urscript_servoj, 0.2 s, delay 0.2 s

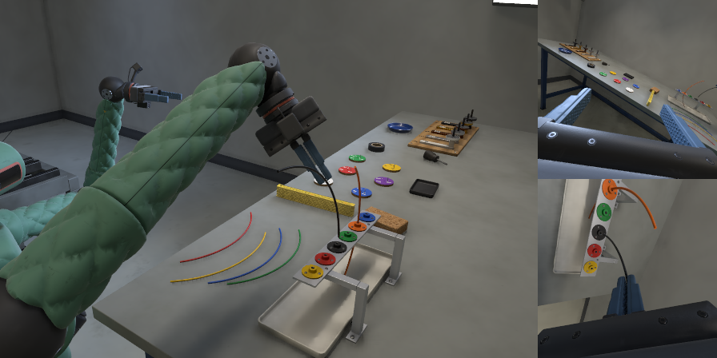R joints 33 134 -2 103 -84 105 -44, 377 -725 1122, 12 -63 -77, 58 -58 57, 3. L joints 73 22 -17 113 -105 74 20, 706 59 1066, 47 -88 -7, -87 -48 15, 110. Torso joints 185. Camera -203 -1061 1408, 72 56 -41, 62 -78 2
servoj([0.5807, 2.3415, -0.0389, 1.7955, -1.4651, 1.8389, -0.7666]) # right
rq_move(248) # right
servoj([1.2762, 0.3773, -0.2936, 1.9734, -1.8276, 1.2840, 0.3437]) # left
rq_move(0) # left
set_torso([0.185])

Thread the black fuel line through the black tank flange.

rq_move(255) # right
